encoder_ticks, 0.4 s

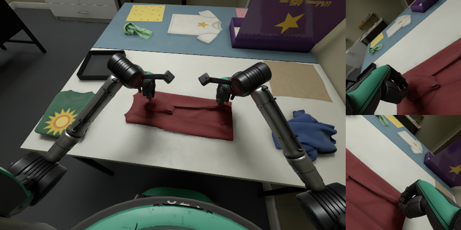R joints 24 23 -29 116 11 -92 35, 482 -127 853, -7 -1 -100, 100 -1 -7, 2, tips 15 39 124, 21 56 125, 4 55 125, -13 56 122, -28 58 109. L joints 24 27 -28 119 15 -91 36, 475 139 859, -7 0 -100, -100 1 7, 1, tips 15 -39 123, 21 -54 125, 4 -55 125, -12 -56 122, -27 -59 109. Torso joints 257. Base. Head 6 51. Camera 121 9 1296, 53 7 -84, 11 -99 -1
2325,2313,1717,3373,2178,1003,2451,2,15,39,124,21,56,125,4,55,125,-13,56,122,-28,58,109,2322,2358,1725,3401,2222,1008,2456,1,15,-39,123,21,-54,125,4,-55,125,-12,-56,122,-27,-59,109,257,0,0,2048,2120,2629

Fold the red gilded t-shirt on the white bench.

2361,2282,1703,3272,2165,1071,2440,2,15,38,124,21,55,125,4,56,125,-13,56,122,-28,58,109,2367,2325,1707,3289,2205,1081,2436,3,15,-38,124,21,-56,125,4,-56,125,-12,-56,122,-28,-59,109,257,0,0,2048,2120,2629
